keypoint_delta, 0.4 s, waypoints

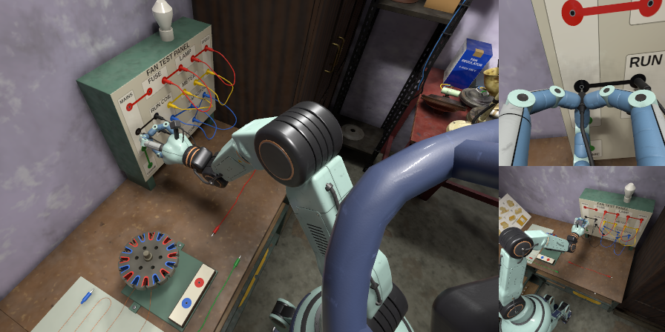R -268 578 576, -88 1 48, 39 59 71, 5, tips 0 -11 132, 10 6 132, -9 5 133. Base. Camera 852, 4 77 63, 100 -5 0

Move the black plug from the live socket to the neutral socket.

R490499504503504507499498499t500512491i484491485m518489483 B500500500
